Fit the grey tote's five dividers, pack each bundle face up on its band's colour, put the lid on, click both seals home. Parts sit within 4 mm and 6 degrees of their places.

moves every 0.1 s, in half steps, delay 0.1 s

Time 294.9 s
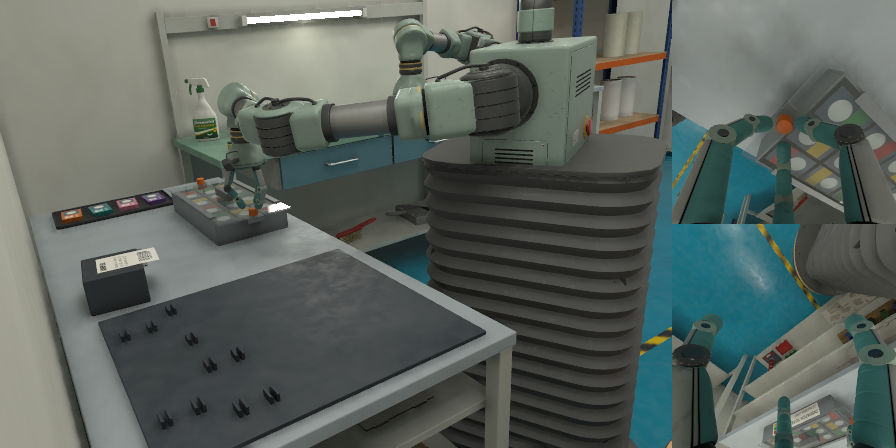C519 R543564617500600500438499421142t500418647i571541647m429541647e597517661 L439590567500600500402500479031t500524647i520488647m480488647e470536504

L501510498
L503516499
L503520499
L503518499t500491500i492504500m508505500
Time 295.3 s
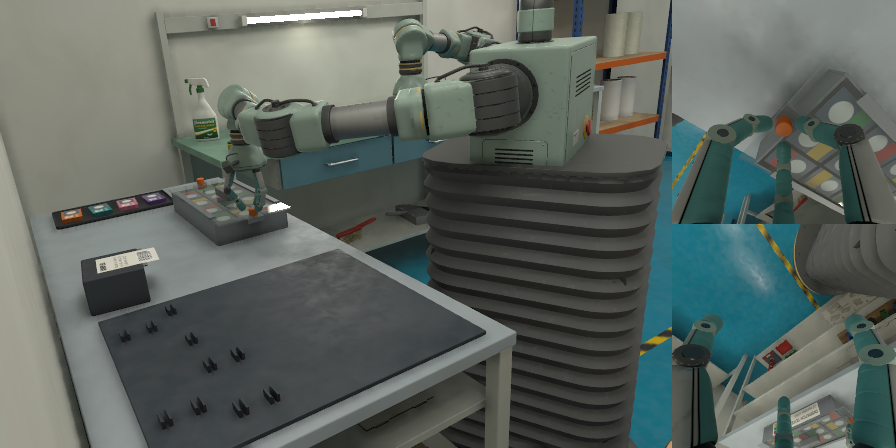C519 R543564617500600500438499421142t500418647i571541647m429541647e596517661 L439591567500600500402500479031t500524647i520488647m480488647e470537504

L502514496t500487500i489506500m510506500
Lt500498499i497502499m503502499
Lt500496497i495504496m506503496
Li494504495m506504495
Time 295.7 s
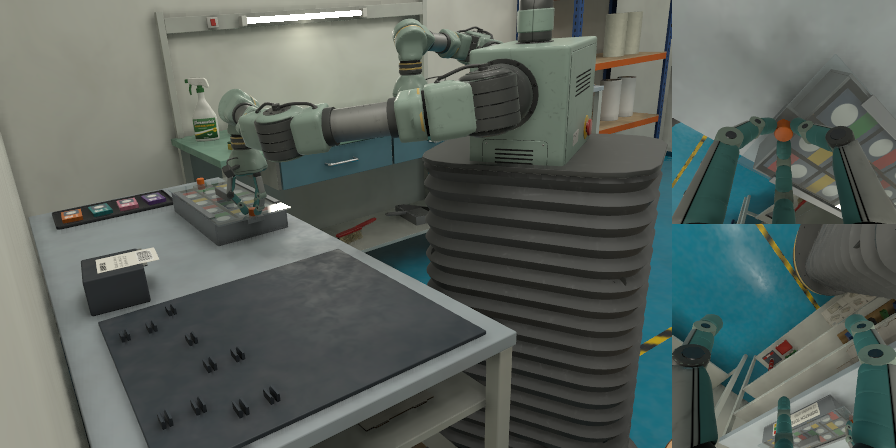C519 R543564617500600500438499421142t500418647i571541647m429541647e596517661 L439594567500600500402500479019t500518647i515491647m485491647e470539504

Lt500494498i494504497m507504497
hold
Lm506504498
hold
hold
L502494496
hold
hold
L503494499
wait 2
Lt500496498i496503498m505504497
